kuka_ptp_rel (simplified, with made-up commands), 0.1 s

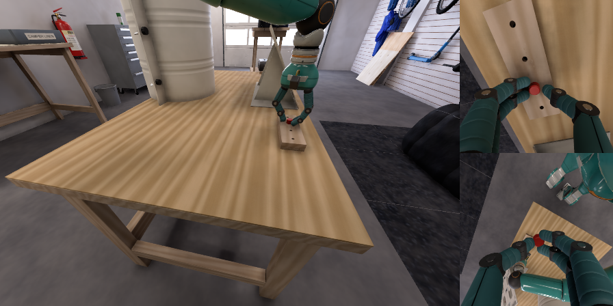R joints 154 61 -74 109 -49 100 131, 360 -66 1068, 0 1 -100, -73 68 1, 3, tips 0 -10 145, 12 12 147, -12 8 146. L joints 106 33 -79 56 85 -77 -47, 634 66 658, 0 -1 -100, 8 100 -1, 18, tips 0 17 145, 12 -17 146, -12 -18 146. Torso joints 327. Base. Head 26 38. Camera 166 38 860, 71 35 -61, 44 -90 0

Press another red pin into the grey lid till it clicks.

R: GRIP(0.0)
L: GRIP(22.7)
